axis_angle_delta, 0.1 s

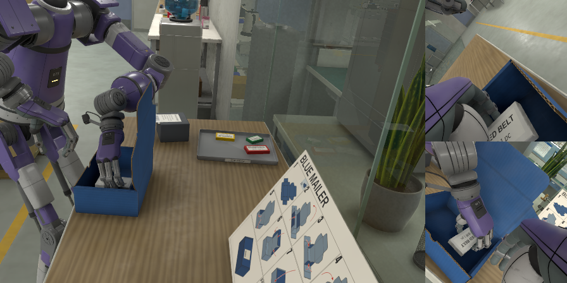R 369 -328 194, 0 0 -100, 79 62 1, 35, tips 15 22 124, 21 72 126, 4 71 125, -13 72 122. L 439 -200 60, 23 6 -97, -42 91 -5, 49, tips 14 -12 124, 21 -76 125, 5 -76 125, -12 -69 121. Base. Camera 1042 -941 636, -35 83 -42, 90 42 8

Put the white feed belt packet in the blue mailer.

right rotation: -0.14 0.60 0.78 0.2; gripper: 3.5; thumb: 0.0 0.0 0.0; index: 0.0 0.0 0.0; middle: 0.0 -0.1 0.0; ring: 0.0 0.0 0.0
left position: 0.0 0.0 -3.5; rotation: -0.65 -0.76 0.00 0.1; gripper: 3.4; thumb: 0.1 -1.4 -0.1; index: -0.1 0.8 -0.1; middle: 0.0 0.5 -0.1; ring: 0.0 0.1 0.0
base: 0.0 0.0 0.0
